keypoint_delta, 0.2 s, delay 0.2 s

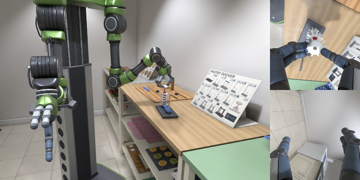R -228 255 432, 28 45 -85, 14 -89 -43, 126, tips 0 -75 146, 12 74 147, -12 74 147. L 207 315 1234, 7 100 4, 86 -8 50, 30, tips 0 21 130, 12 -25 131, -12 -26 130. Base. Camera 482, 0 26 96, 100 -1 0

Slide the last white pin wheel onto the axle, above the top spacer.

R500500500i500500500m500500500 L502507501487502493513500508t500496498i500503499m500504498 B500500500
